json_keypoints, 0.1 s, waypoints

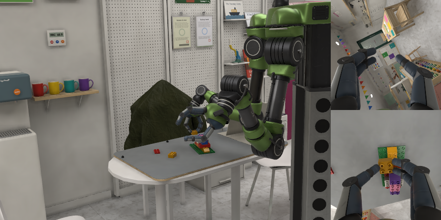R 416 -458 841, -3 0 -100, -96 -27 3, 26, tips 0 -22 144, 12 22 146, -12 22 146. L 491 549 1113, 91 28 -29, -39 38 -84, 43, tips 0 30 145, 12 -29 146, -12 -29 146. Base. Camera 511 1730 1422, 3 -98 -20, -100 -2 -4
{"right": {"points": [419.2, -457.3, 961.3, 438.1, -451.4, 840.8, 393.8, -463.9, 842.0], "thumb": [0.0, -21.5, 144.1], "index": [11.5, 21.6, 146.0], "middle": [-11.5, 21.6, 146.0]}, "left": {"points": [381.0, 515.7, 1148.1, 478.6, 561.3, 1086.6, 502.8, 537.3, 1139.3], "thumb": [0.0, 30.5, 145.3], "index": [11.5, -29.4, 146.3], "middle": [-11.5, -29.4, 146.3]}, "base": [0.0, 0.0, 0.000]}

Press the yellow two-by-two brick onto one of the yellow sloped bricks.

{"right": {"points": [397.9, -458.5, 929.2, 409.4, -455.6, 808.7, 378.8, -463.5, 809.7], "thumb": [0.0, -6.0, 138.4], "index": [11.5, 8.6, 142.0], "middle": [-11.5, 8.6, 142.0]}, "left": {"points": [381.6, 516.0, 1148.9, 478.3, 562.0, 1086.2, 503.3, 537.9, 1138.9], "thumb": [0.0, 30.2, 145.5], "index": [11.5, -29.7, 146.3], "middle": [-11.5, -29.7, 146.3]}}
